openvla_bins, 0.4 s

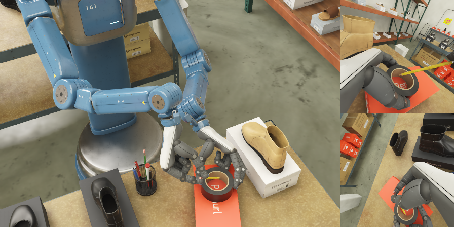R 96 200 1378, 77 61 20, -64 75 18, 0, tips 22 55 176, 23 78 178, 9 64 89, -14 60 79, -31 59 72. L 166 236 1530, -12 99 -8, -98 -11 15, 107, tips 22 -2 177, 34 -130 178, 9 -131 178, -14 -61 79, -31 -59 72. Camera 1417, -5 -68 -73

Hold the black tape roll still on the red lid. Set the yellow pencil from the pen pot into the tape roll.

128 151 152 145 138 117 1 128 128 128 128 128 128 128 128 128 128 128 128 128 128 128 128 128 128 128 128 128 172 128 128 128 128 128 128 128 128 128 128 128 128 128 128 128
